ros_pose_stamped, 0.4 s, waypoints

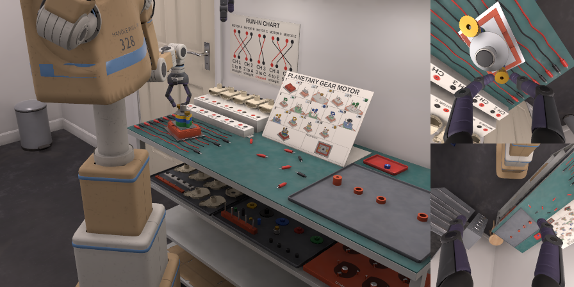R 385 -140 638, 0 0 -100, 0 100 0, 126, tips 0 -74 146, 0 74 147. L 75 641 123, 0 1 -100, -99 -10 0, 28, tips 0 22 146, 0 -22 146. Base. Camera 529 -1328 809, -14 91 -40, 99 14 -1
right_pose: {position: {x: 0.3850, y: -0.1401, z: 0.6383}, orientation: {x: 0.000, y: -1.000, z: 0.001, w: 0.001}}
right_gripper: {position: 0.1261}
right_thumb: {thumb_x: 0.0000, thumb_y: -0.0744, thumb_z: 0.1461}
right_index: {index_x: 0.0000, index_y: 0.0736, index_z: 0.1467}
left_pose: {position: {x: 0.0753, y: 0.6409, z: 0.1226}, orientation: {x: -0.742, y: 0.670, z: 0.000, w: 0.003}}
left_gripper: {position: 0.0278}
left_thumb: {thumb_x: 0.0000, thumb_y: 0.0225, thumb_z: 0.1458}
left_index: {index_x: 0.0000, index_y: -0.0219, index_z: 0.1464}
base: {forward: 0.0000, left: 0.0000, turn_left: 0.000}

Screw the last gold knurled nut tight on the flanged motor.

right_pose: {position: {x: 0.3850, y: -0.1401, z: 0.6384}, orientation: {x: 0.000, y: -1.000, z: 0.001, w: 0.001}}
left_pose: {position: {x: 0.0756, y: 0.6406, z: 0.1217}, orientation: {x: -0.970, y: 0.244, z: 0.002, w: 0.005}}
left_gripper: {position: 0.0303}
left_thumb: {thumb_x: 0.0000, thumb_y: 0.0236, thumb_z: 0.1458}
left_index: {index_x: 0.0000, index_y: -0.0233, index_z: 0.1464}
base: {forward: -0.0001, left: 0.0001, turn_left: 0.000}
